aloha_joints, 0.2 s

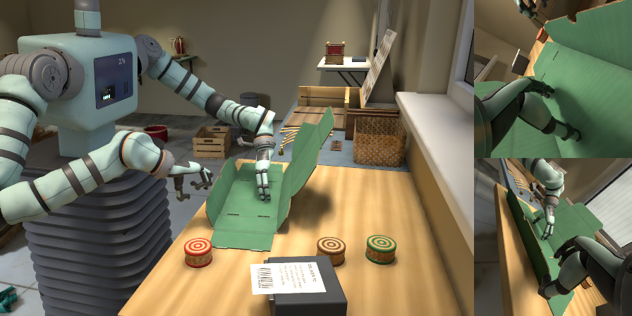R joints 8 49 -20 135 58 -64 26, 386 -163 878, 21 18 -96, 73 63 28, 23, tips 13 14 91, 14 63 92, 5 37 62. L joints 49 29 -44 86 82 -69 -23, 515 32 814, 21 1 -98, -11 99 -1, 81, tips 20 9 103, 20 -86 105, 4 -86 105. Torso joints 246. Base. Camera 702 -930 1279, -25 90 -35, 96 26 -2
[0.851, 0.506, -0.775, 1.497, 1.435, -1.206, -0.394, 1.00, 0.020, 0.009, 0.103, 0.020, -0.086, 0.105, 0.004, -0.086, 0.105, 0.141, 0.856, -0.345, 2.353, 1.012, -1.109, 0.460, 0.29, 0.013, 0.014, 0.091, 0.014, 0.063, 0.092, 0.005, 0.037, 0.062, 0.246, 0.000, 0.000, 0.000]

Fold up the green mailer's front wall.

[0.873, 0.476, -0.767, 1.383, 1.483, -1.187, -0.517, 0.83, 0.019, 0.002, 0.104, 0.018, -0.079, 0.107, 0.004, -0.086, 0.105, 0.148, 0.855, -0.347, 2.346, 1.017, -1.111, 0.460, 0.28, 0.012, 0.014, 0.091, 0.014, 0.063, 0.092, 0.005, 0.037, 0.062, 0.245, 0.000, 0.000, 0.000]
